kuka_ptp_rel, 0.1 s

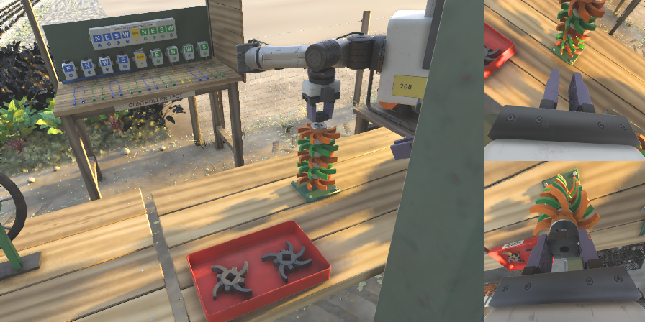R joints 91 63 -76 132 -80 101 -154, 375 -268 1068, 0 0 -100, -69 72 0, 41. L joints 86 34 -91 108 124 -37 133, 454 -38 1041, -17 -85 -50, -98 19 0, 18. Torso joints 310. Base. Camera 1286 -17 1491, -74 -43 -52, -46 88 -7

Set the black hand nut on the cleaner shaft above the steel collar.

R: PTP_REL {A1 -0.20, A2 0.16, A3 -0.07, A4 0.14, A5 -0.21, A6 -0.14, A7 -0.06}
R: GRIP(31.5)
